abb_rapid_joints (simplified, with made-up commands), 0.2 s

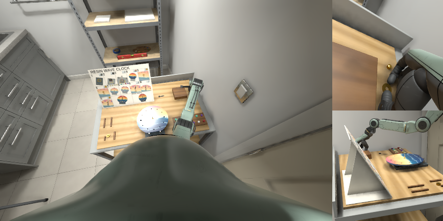R joints 22 36 62 5 -60 -8, 771 -245 9, 1 0 -100, 97 -26 1, 7, tips 22 37 128, 24 75 129, 8 52 80, -13 49 72. Torso joints 643. Base. Camera 99 -3 789, 53 -2 -85, -4 -100 0
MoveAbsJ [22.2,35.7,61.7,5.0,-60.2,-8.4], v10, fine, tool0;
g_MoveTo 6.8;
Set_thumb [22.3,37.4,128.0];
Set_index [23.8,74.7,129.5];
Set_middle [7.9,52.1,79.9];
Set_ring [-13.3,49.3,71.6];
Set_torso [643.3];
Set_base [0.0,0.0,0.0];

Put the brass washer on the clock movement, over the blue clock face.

MoveAbsJ [22.3,35.6,63.4,4.9,-61.9,-8.4], v40, fine, tool0;
g_MoveTo 0.0;
Set_thumb [22.3,40.2,126.9];
Set_index [23.8,71.3,128.4];
Set_middle [7.9,52.1,77.0];
Set_ring [-13.3,49.7,69.4];
